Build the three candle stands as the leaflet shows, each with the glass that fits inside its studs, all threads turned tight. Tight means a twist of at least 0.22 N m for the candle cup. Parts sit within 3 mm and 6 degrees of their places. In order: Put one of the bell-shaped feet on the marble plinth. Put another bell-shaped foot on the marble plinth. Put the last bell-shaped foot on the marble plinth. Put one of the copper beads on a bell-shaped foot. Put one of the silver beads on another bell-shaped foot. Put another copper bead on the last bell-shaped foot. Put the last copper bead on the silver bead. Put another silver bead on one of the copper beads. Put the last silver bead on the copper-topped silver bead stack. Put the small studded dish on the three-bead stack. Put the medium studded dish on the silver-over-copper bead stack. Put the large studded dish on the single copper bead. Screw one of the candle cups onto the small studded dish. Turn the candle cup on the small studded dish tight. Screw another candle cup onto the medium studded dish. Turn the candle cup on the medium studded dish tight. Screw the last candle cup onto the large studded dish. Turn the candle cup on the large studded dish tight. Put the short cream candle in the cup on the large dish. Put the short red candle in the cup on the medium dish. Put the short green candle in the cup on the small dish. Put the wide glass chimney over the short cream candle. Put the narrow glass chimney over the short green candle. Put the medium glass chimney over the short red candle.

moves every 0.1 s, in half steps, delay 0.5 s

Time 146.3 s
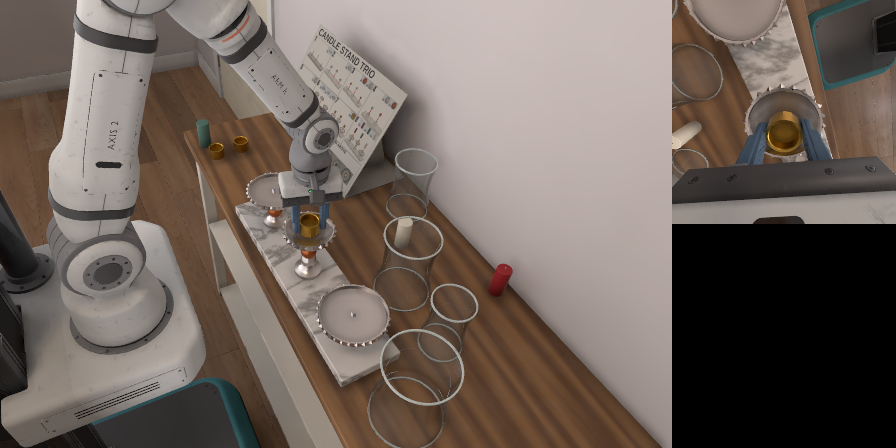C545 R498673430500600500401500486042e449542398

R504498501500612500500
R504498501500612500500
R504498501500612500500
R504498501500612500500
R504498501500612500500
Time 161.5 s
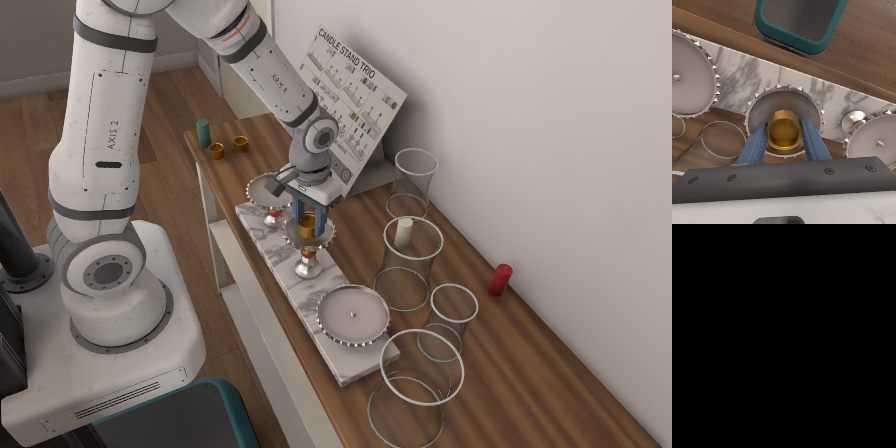C545 R498673430500600500428500569041e449542398

R502500501500614500500
R502500501500614500500
R502500501500614500500
R502500501500610500500
R502500501500604500500
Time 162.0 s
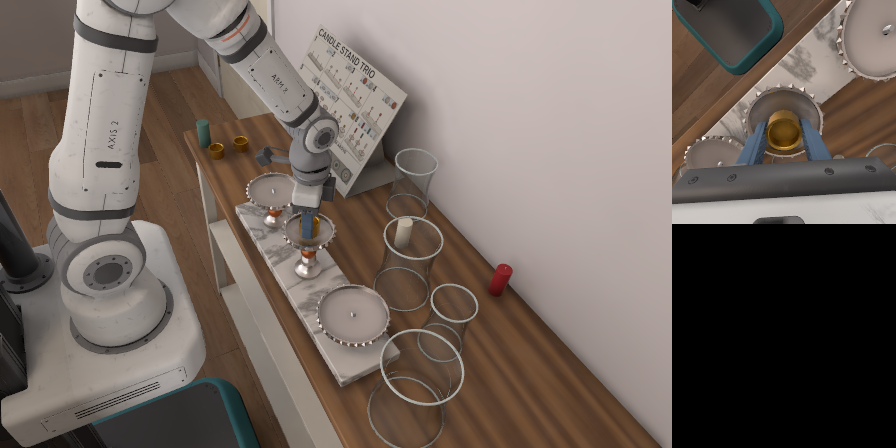C545 R498673430500600500523500597041e449542398

R501500503500578500500
R501498503501538498500
R502498501501514498500
R502498501
hold
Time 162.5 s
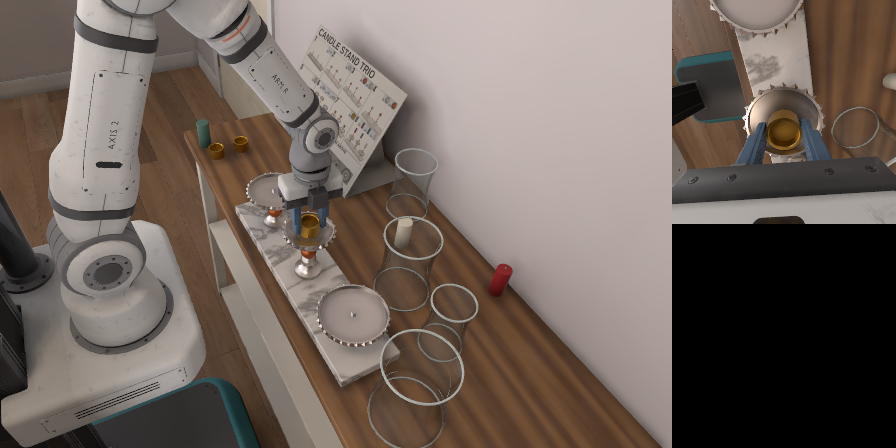C545 R498673430499600500595501532042e449542398

R502498501500504500520
hold
hold
R500500500
hold
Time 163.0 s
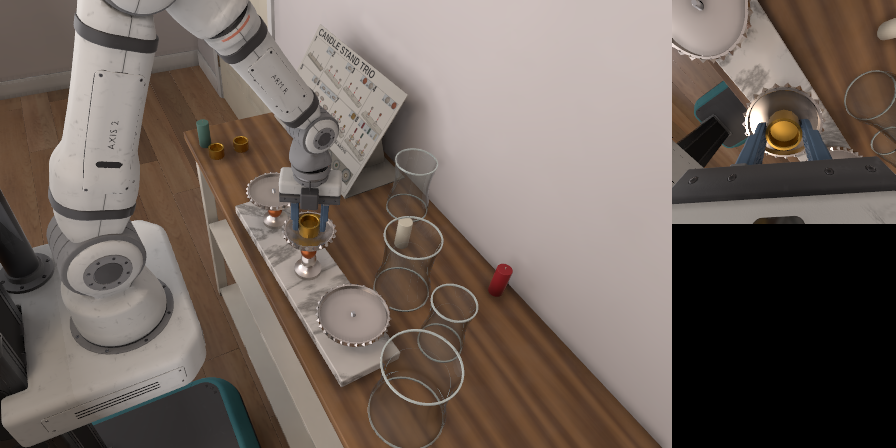C545 R498673430500600500600500499042e449542398

hold
R498486499500498500500
R497460501
R488446517500494500500
R472454543500488500500
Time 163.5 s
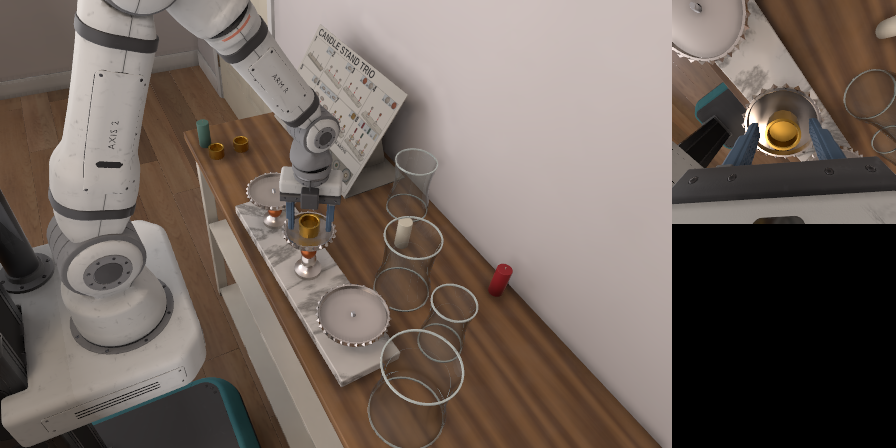C545 R498673430500600500600500497062e449542398

R457476568500480500500
R448498583500474500500
R442512592500470500500
R442522594501468503500
R442528592501464503500
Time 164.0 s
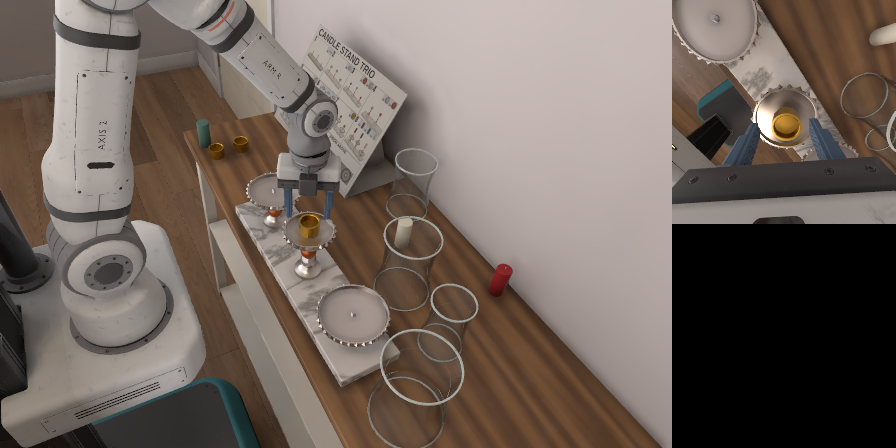C545 R496665433500600500600500500062e444540395

R443530590502462501500
R444530588502462501500
R445528585502462501500
R448528582502462501500
R448526582500462500500
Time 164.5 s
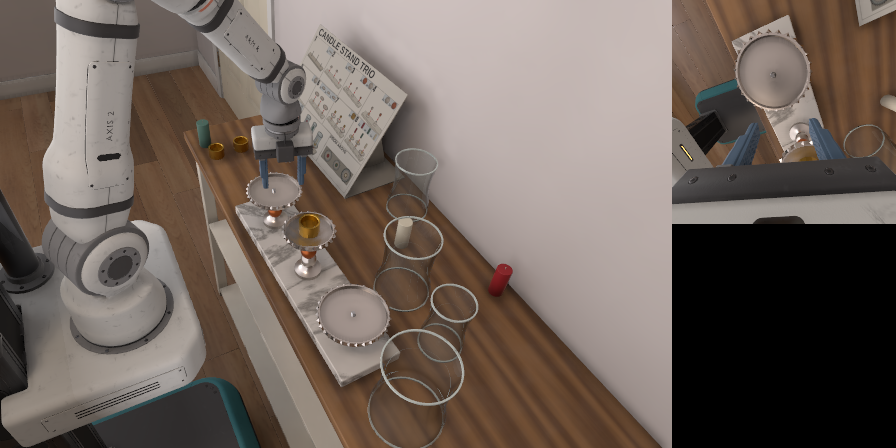C545 R482666456500600500597500526062e441541403

R448526582500462500500
R448528582502462501500
R451528580502462501500
R450526582501462503500
R447528585501462503500
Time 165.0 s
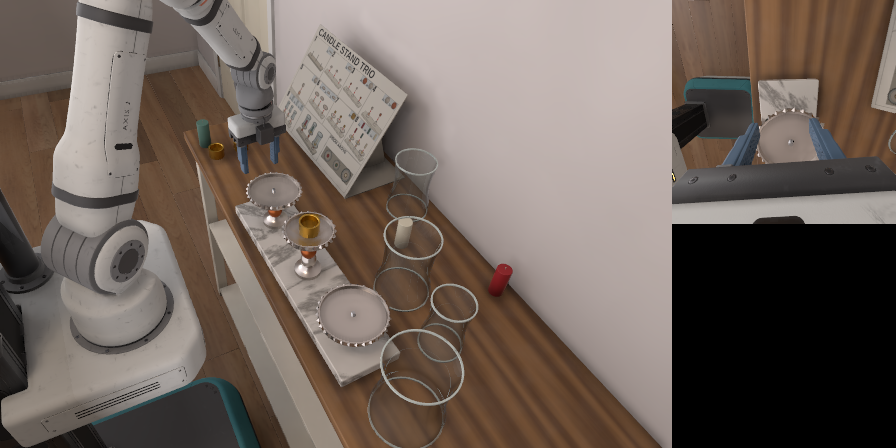C545 R467673479500600500581500558062e440546419

R444528588502462501500
R441530590500464500500
R443532590500466500500
R443534590502468501500
R444538588502472501500
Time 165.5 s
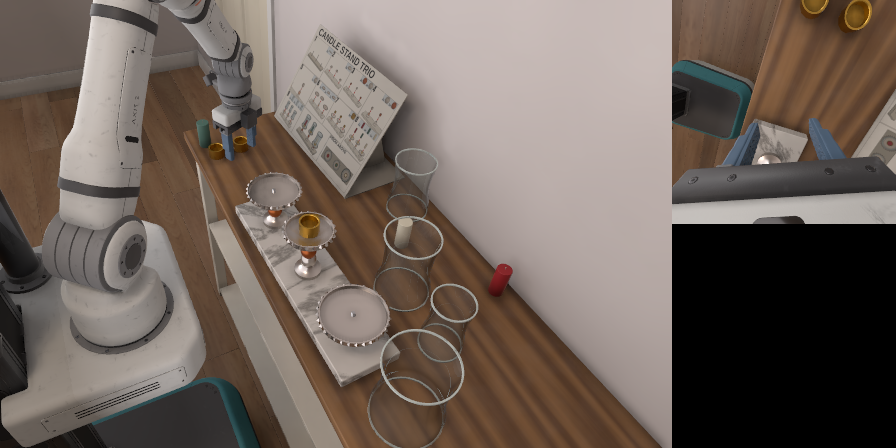C545 R453680501500600500556500583062e437554435

R452540577502478501500
R466542556502484501500
R481532531502490501500
hold
R499502502
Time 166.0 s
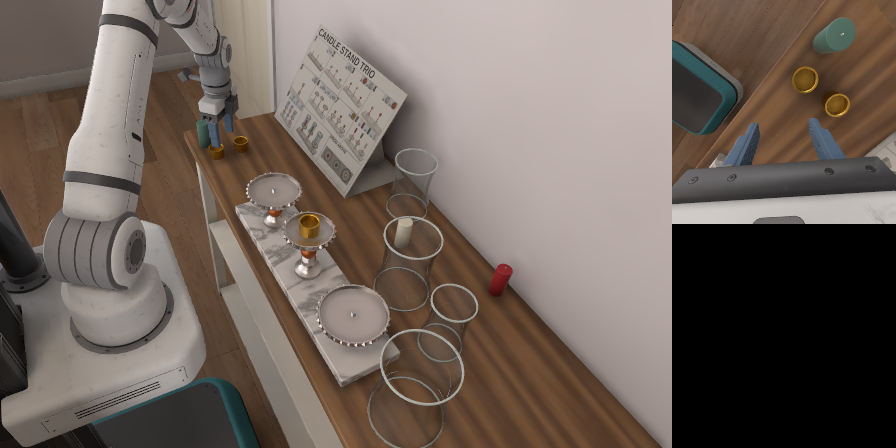C545 R437689525500600500527500596062e431568453

hold
hold
R500526500
R499552497
R498562499
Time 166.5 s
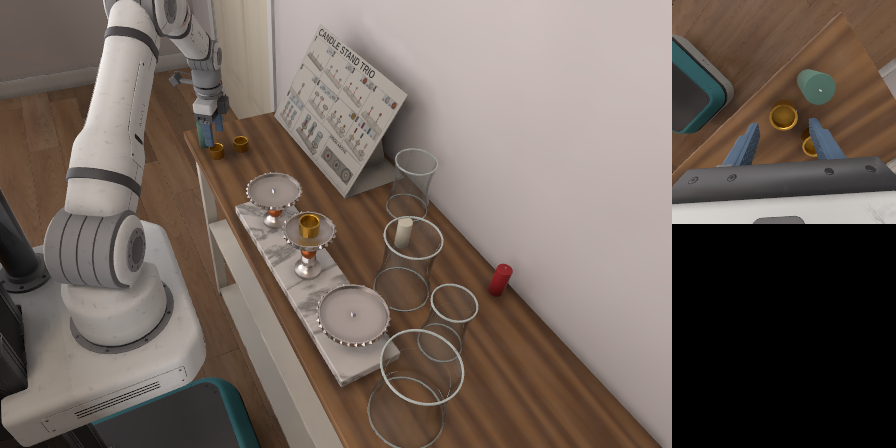C545 R430697535500600500516500599062e427580462

R500550500
R501530498
hold
hold
hold
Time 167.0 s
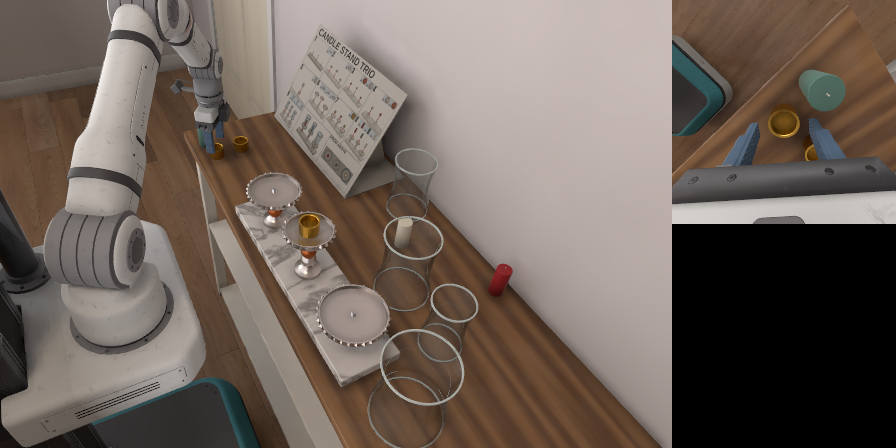C545 R430704535500600500517500599062e427583464

R500500500500500500474
hold
hold
hold
hold
hold
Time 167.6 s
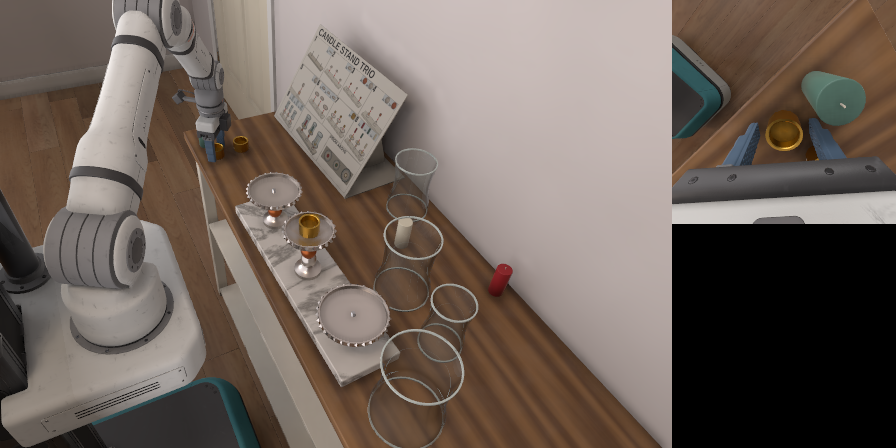C545 R430709535500600500517500599062e427587467

R500494500500498500500
R501472498500490500493
R502446494500480500504
R509426486500462500500
R517418474500444500500
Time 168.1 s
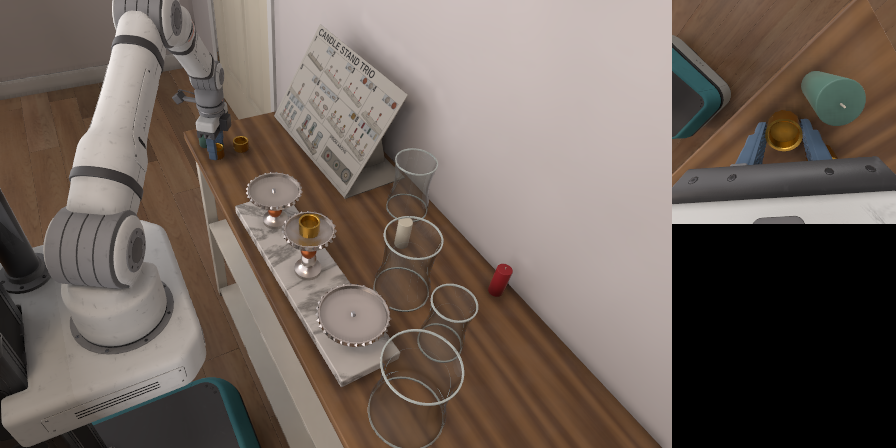C545 R430710535500600500517500599042e427587467

R525424464500436500500
R528438457498436499500
R531452454498436499500
R531462454498434499500
R532468452500434500500
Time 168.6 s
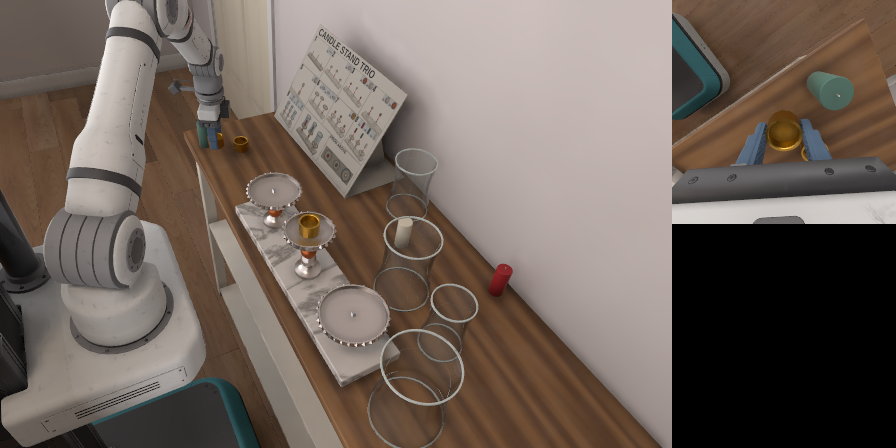C545 R432698533500600500495500600041e427580462

R532474452500436500500
R532476452500436500500
R532480452499434497500
R532482452499434497500
R532484452500434500500
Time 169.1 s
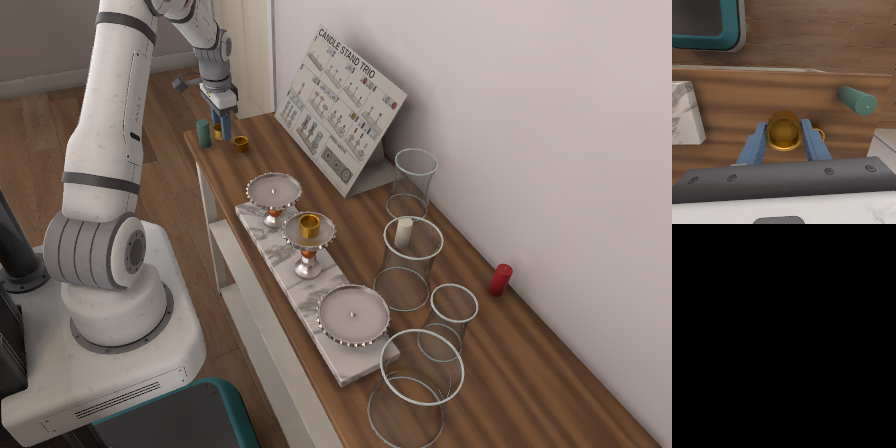C545 R440683521500600500438500579041e431566451

R532484452500436500500
R534484452500436500500
R532486452498434499500
R532486452498434499500
R532484450500434500500
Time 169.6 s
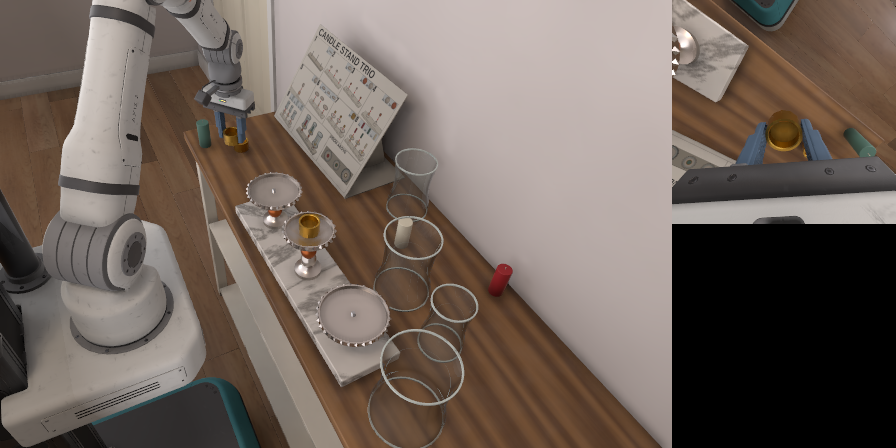C545 R448678508500600500404500529041e434558441

R532484450500434500500
R536484447501436498500
R538484445499436497500
R539486442498434499500
R541490438500434500500
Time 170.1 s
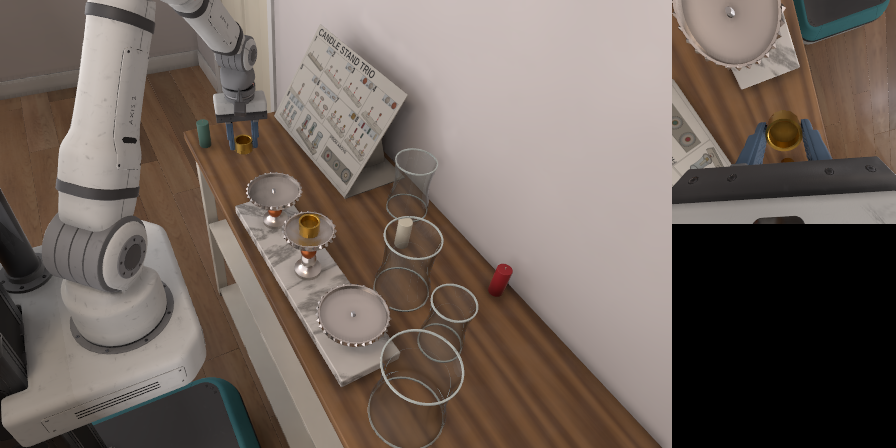C545 R457674495500600500405500469041e437552431

R545498433500436500500
R545506431498440499500
R535522449498452499500
R519532469500466500500
R508524488501482498500
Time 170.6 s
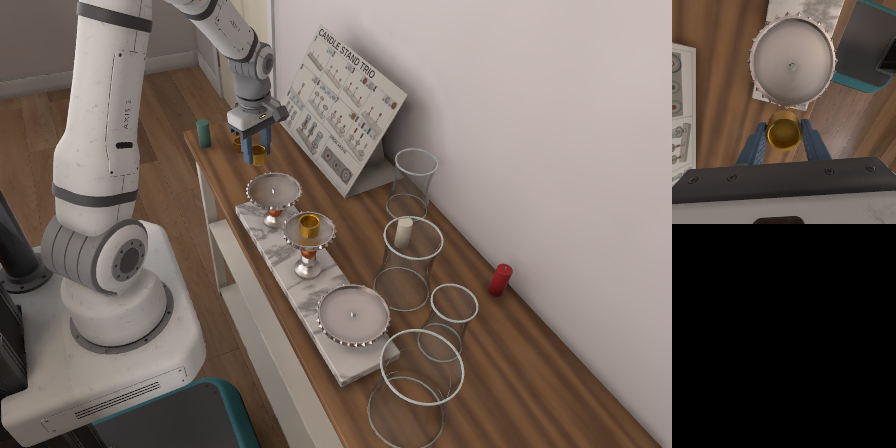C545 R467670480500600500440500420041e440547421

hold
R500498500500500500500
hold
hold
R500506500
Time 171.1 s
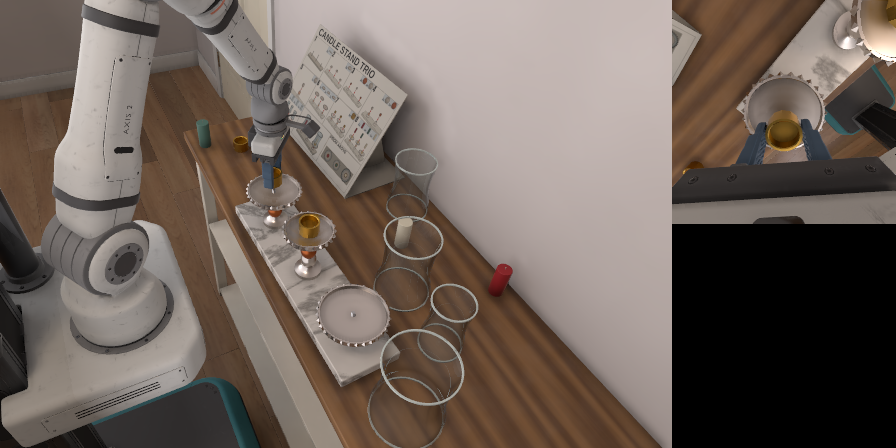C545 R476675467499600500479500402041e444545415

R502514501500502500500
R502514501500514500500
R500508500500528500500
R498504499500536500500
R500504500500536500500
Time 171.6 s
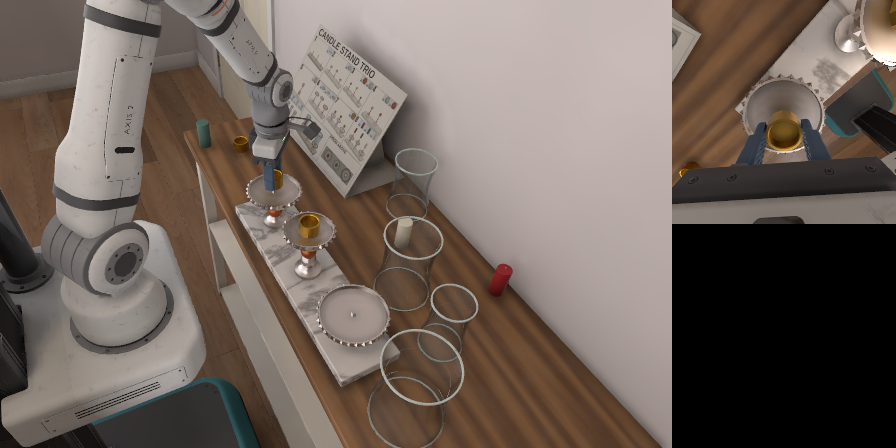C545 R476676467500600500480500402041e444546416

R500504500500536500500
R500504500500532500500
R500502500500520500500
hold
hold
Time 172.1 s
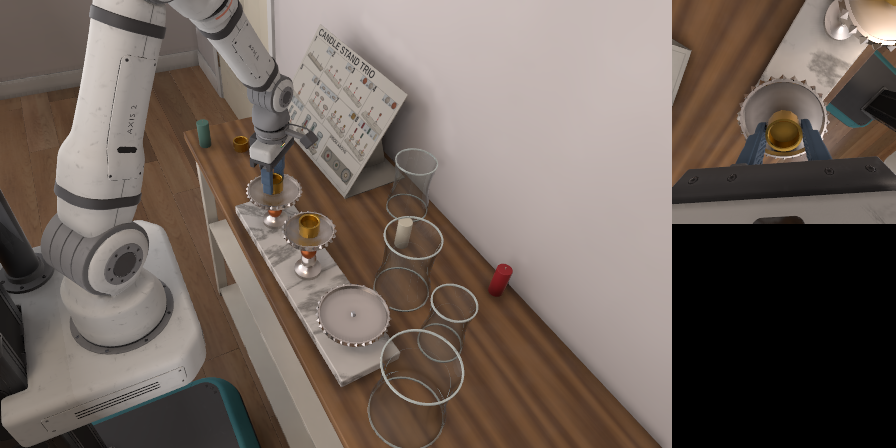C545 R477679467500600500460500408041e446547418

R502502501500516500500
R502504501500532500500
R502504501500550500500
R502504501500566500500
R502504501500586500500
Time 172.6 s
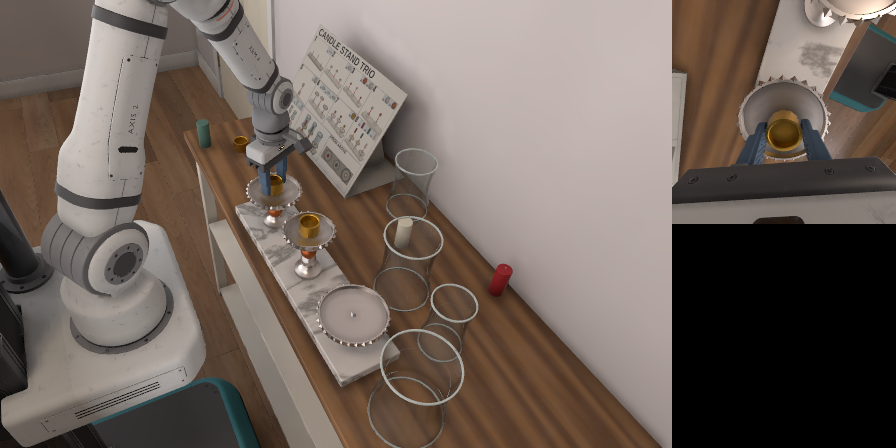C545 R476679467500600500443500418042e446547418

R502504501500604500500
R502504501500612500500
R502504501500612500500
R500504500500612500500
R500504500500612500500
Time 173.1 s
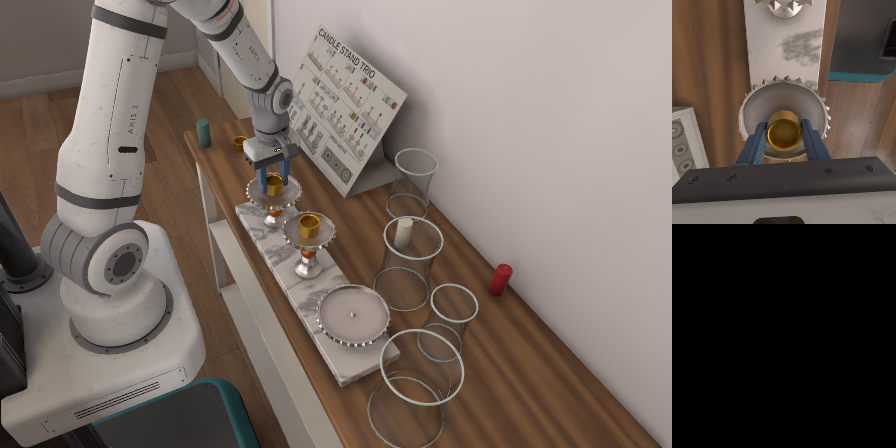C545 R476679467500600500414500449041e446547418

R500504500500614500500
R500504500500614500500
R500504500500612500500
R500504500500612500500
R500504500500612500500
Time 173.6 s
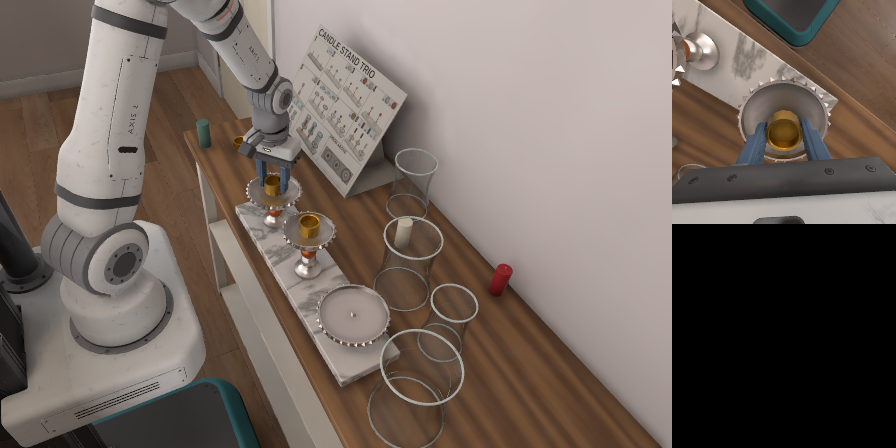C545 R477679467500600500412500547041e446547418

R500504500500614500500
R500504500500614500500
R499502502500612500500
R499502502500612500500
R499502502502612501500
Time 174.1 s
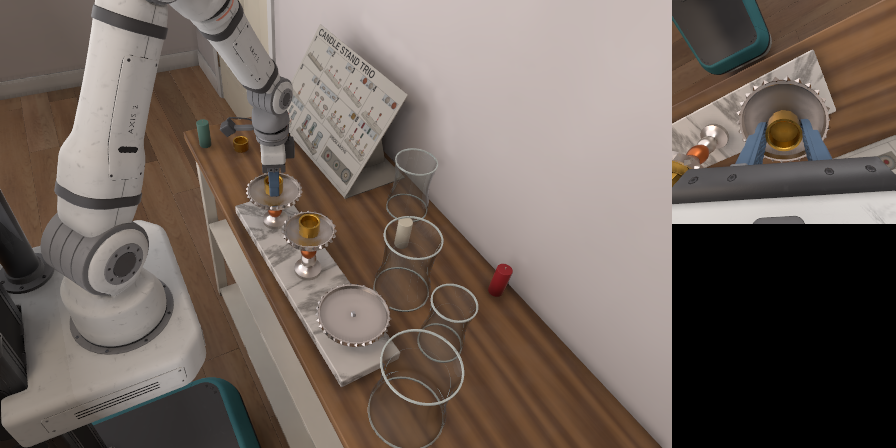C545 R477680467500600500496500600041e446547418

R499502502502614501500
R501502503500610500500
R501502503500596500500
R501502503500576500500
R501502503500544500500
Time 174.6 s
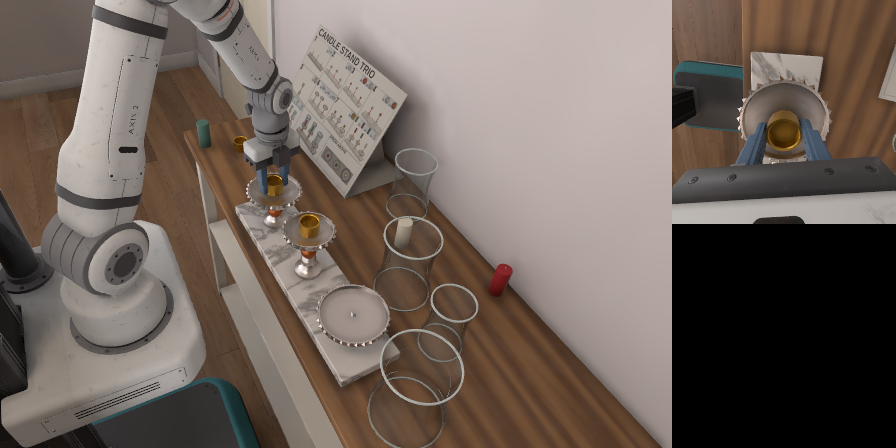C545 R477680467500600500584500554041e446547419

hold
hold
hold
R501504503500500500510
R501504503500500500509
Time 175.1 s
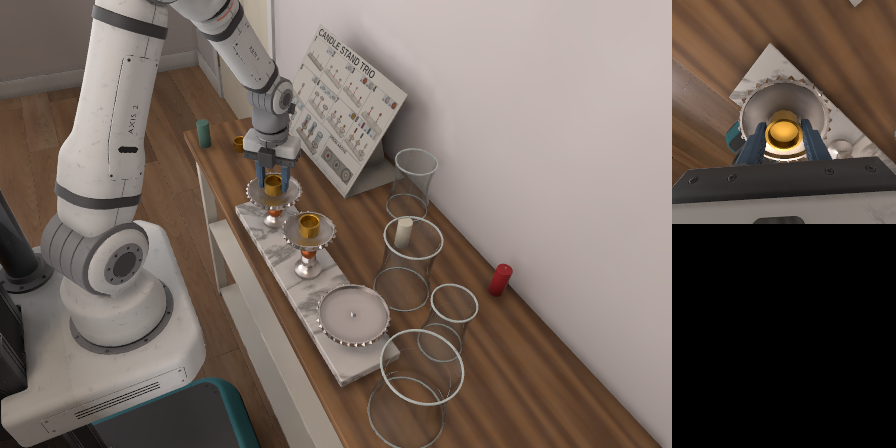C545 R476680467500600500596500473041e446547419

hold
hold
R499498497500490500500
R499498497500472500500
R500500500500444500500
R500500500500414500500
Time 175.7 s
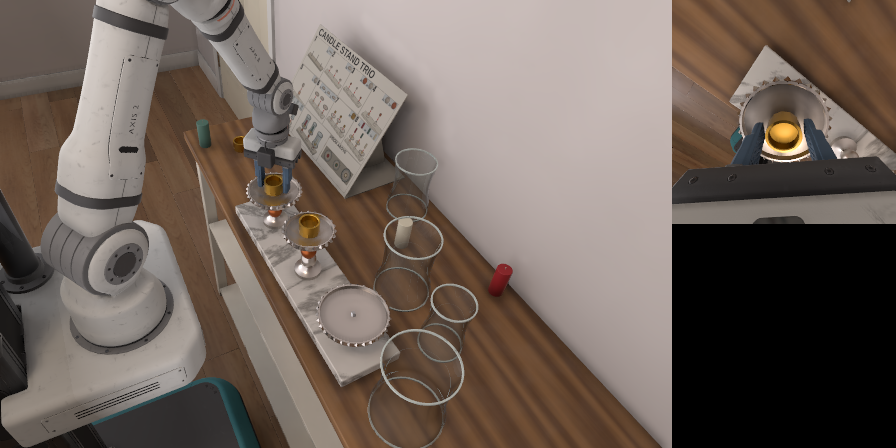C545 R477680467500600500595500470051e446547419

R500500500500396500500
R500500500500390500500
R500500500500388500500
R500500500500388500500
R500500500500388500500
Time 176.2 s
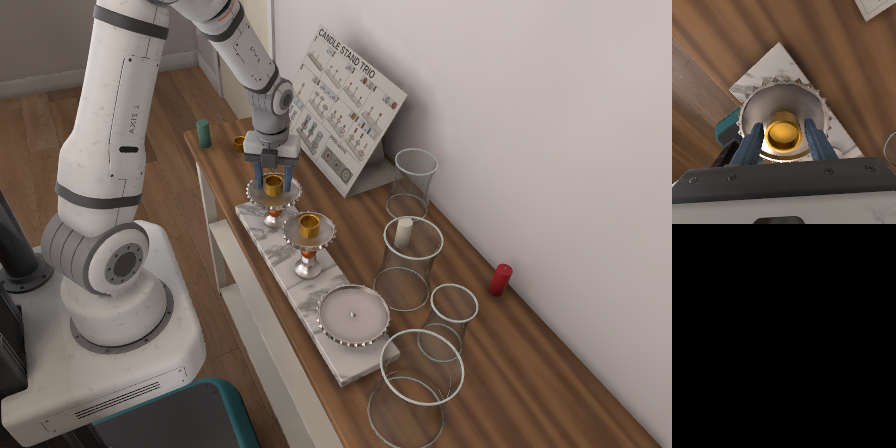C545 R477680467500600500600500500050e446548419

R500500500500388500500
R500500500500388500500
R500498500500388500500
R500498500500388500500
R500500500500388500500
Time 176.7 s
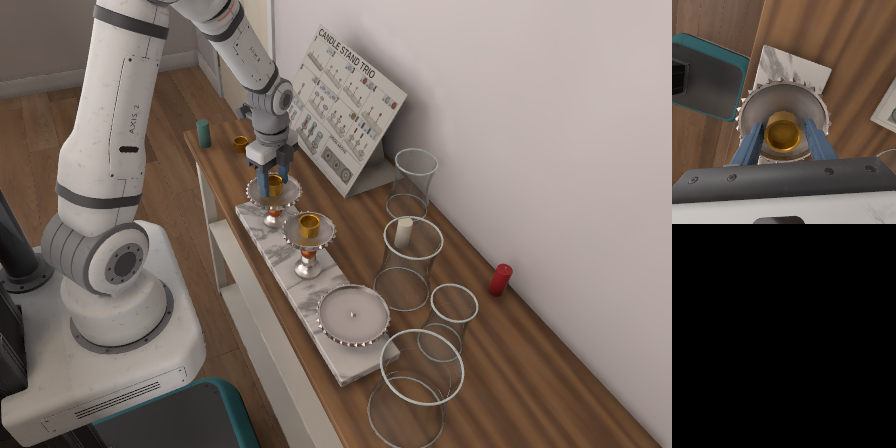C545 R477680467500600500552500586050e446548419

R500500500500390500500
R500500500500390500500
R500500500500388500500
R500500500498388499500
R500500500499388497500
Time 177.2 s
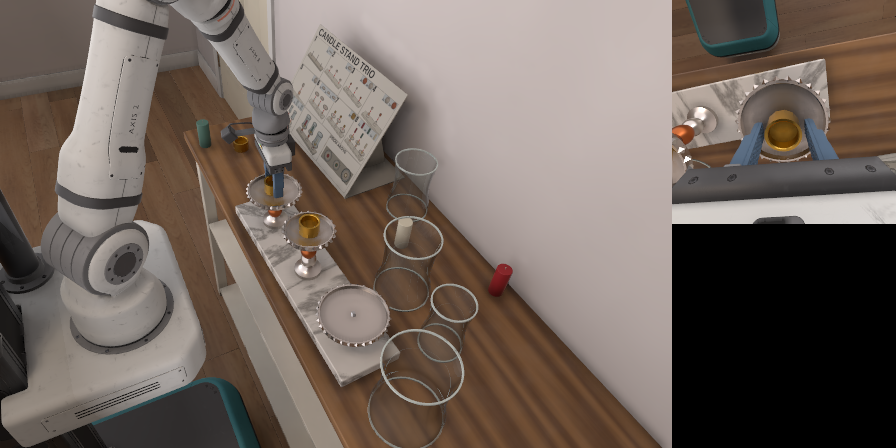C545 R477680467500600500452500588050e446547419

R498500499500388500500
R499500497500388500500
R501500498500388500500
R500498500500388500500
R500498500500388500500
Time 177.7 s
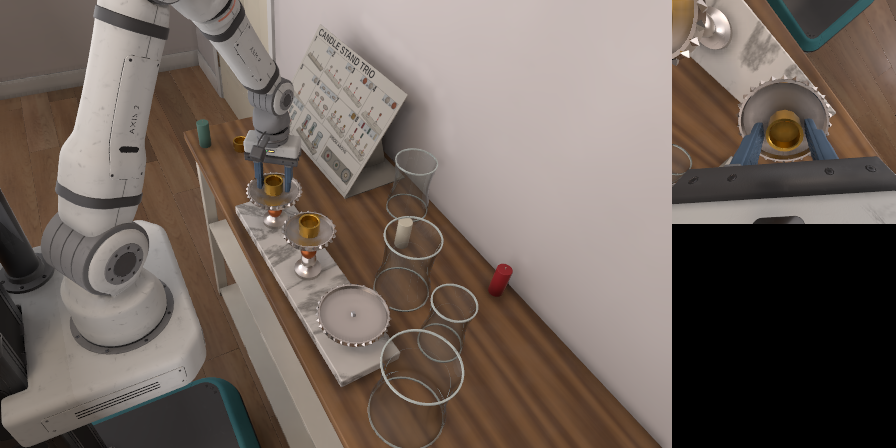C545 R477680467500600500400500503050e447548419

R500500500500388500500
R500500500500388500500
R500500500500388500500
R500500500500388500500
R500500500500404500500
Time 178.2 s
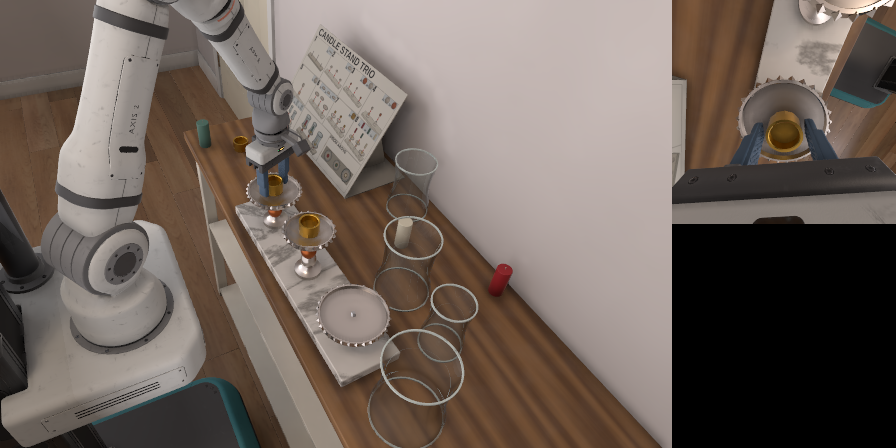C545 R477680467500600500447500415050e446547419

R500500500500430500500
R500500500500458500500
hold
R500498500502496501500
hold
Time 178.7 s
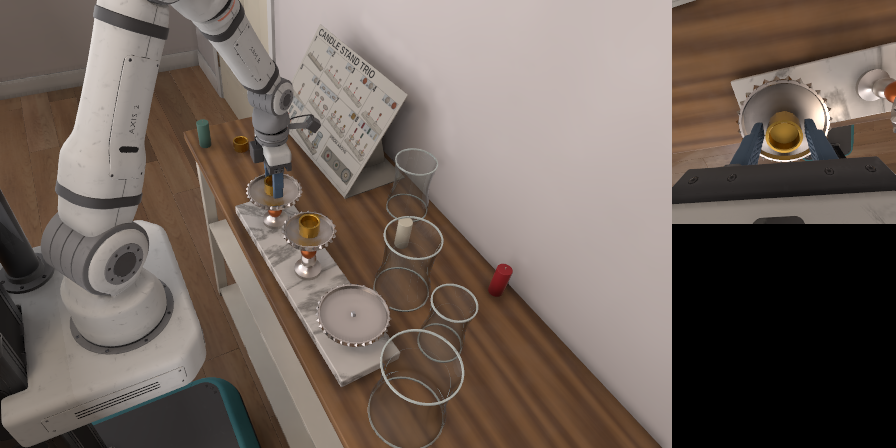C545 R477680467500600500546500411050e447548419

hold
hold
R500500500498500499486
hold
hold
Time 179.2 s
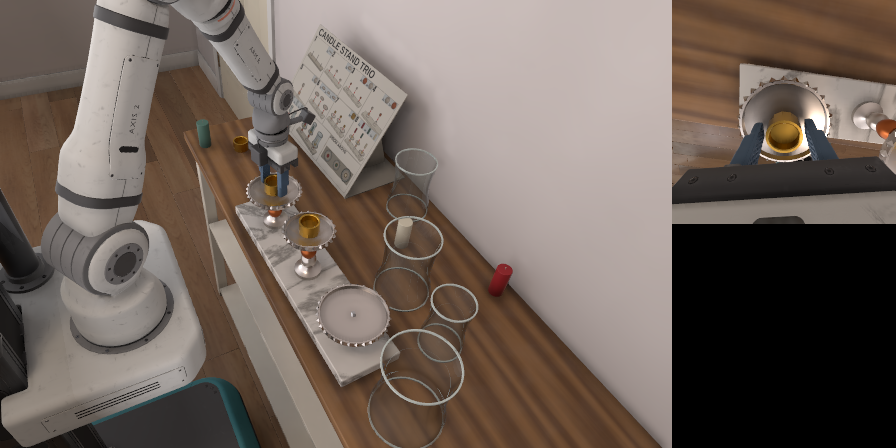C545 R477680467500600500568500426050e447547419

hold
hold
R500500500500500500493
R500500500502512501500
R500500500500530500500
R500500500500556500504
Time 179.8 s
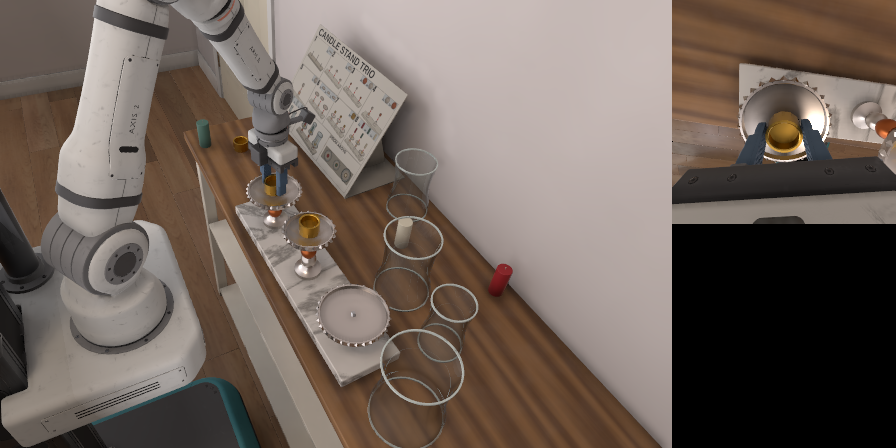C545 R477680467500600500568500426042e446547419

R500500500502586501500
R500500500500606500500
R500500500500610500500
R499500502500612500500
R499500502500612500500
R499500502500612500500
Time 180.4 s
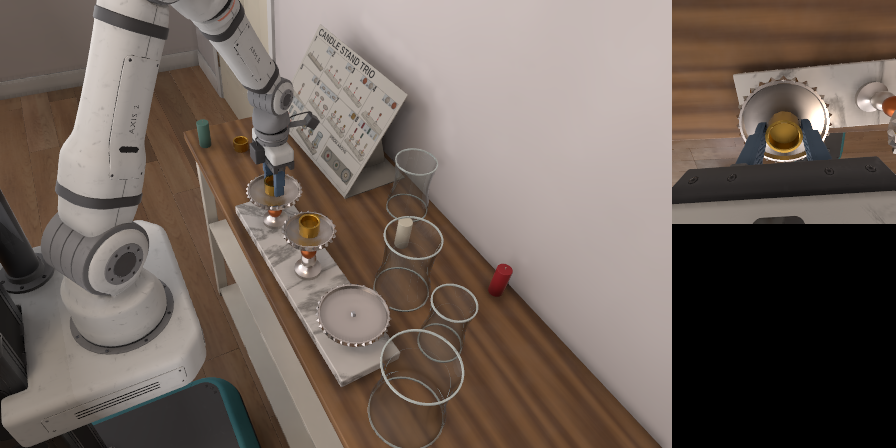C545 R477680467500600500542500409042e446548419

R499500502500612500500
R499500502500612500500
R499500502500612500500
R499500502500612500500
R501500503500612500500
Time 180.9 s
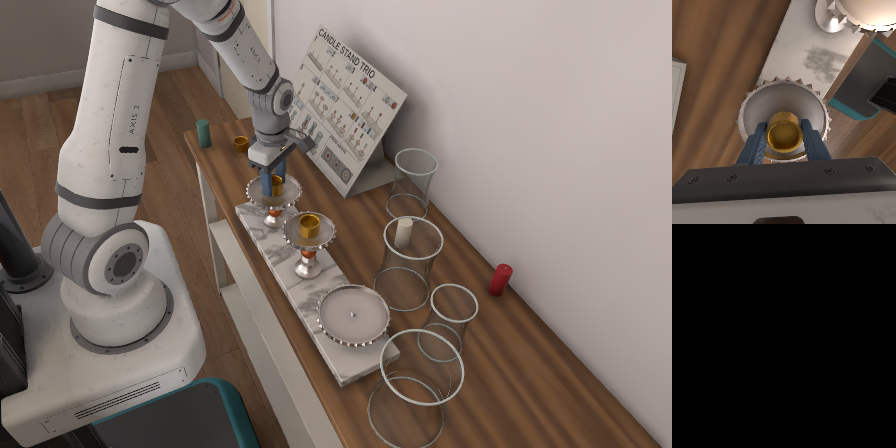C545 R477680467500600500444500417042e447548419

R501500503500612500500
R501500503500612500500
R501500503500612500500
R501500503500612500500
R501500503500612500500
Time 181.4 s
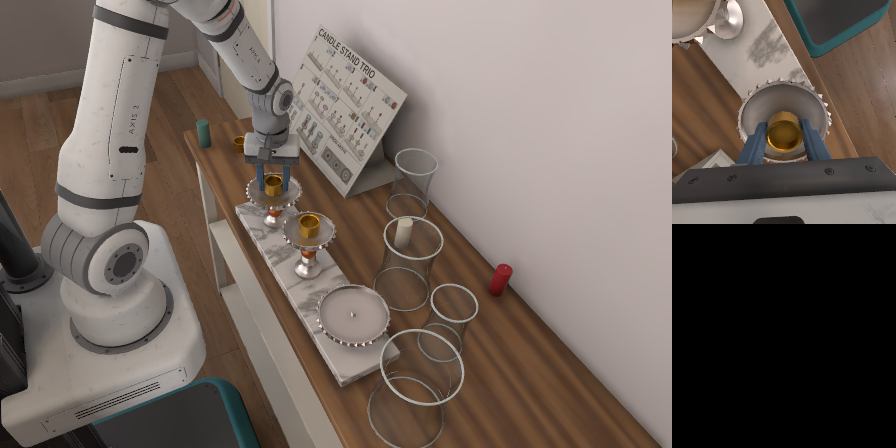C545 R476680467500600500400500507042e446547419

R501500503500612500500
R502500501500612500500
R502498501500612500500
R502498501500612500500
R502498501500612500500
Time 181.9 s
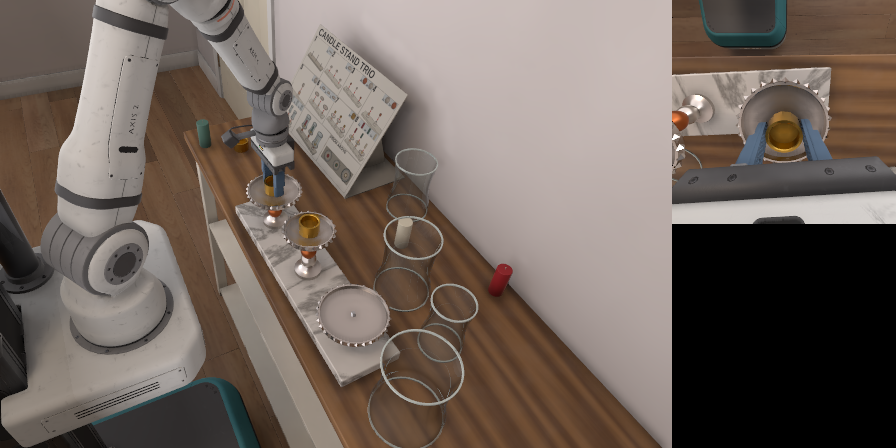C545 R476680467500600500456500590042e446547419

R502498501500612500500
R502498501500612500500
R502498501500612500500
R502498501500612500500
R500498500500596500500
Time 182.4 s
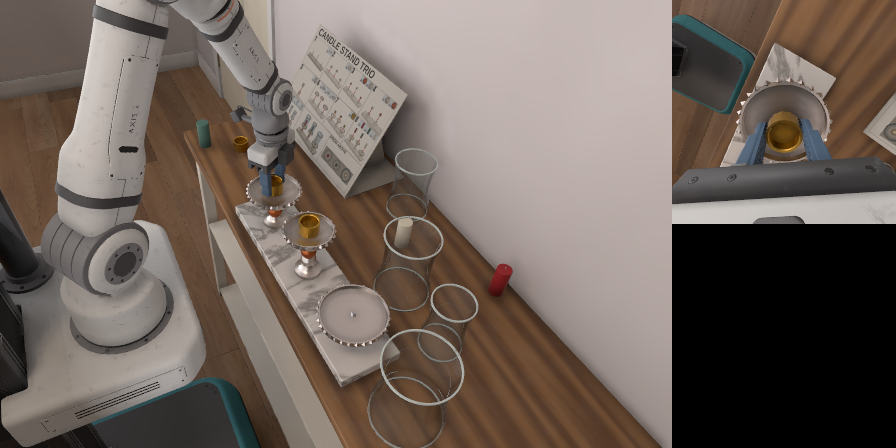C545 R476680467500600500556500583042e446547419

R500498500500570500500
R500498500500544500500
hold
hold
hold
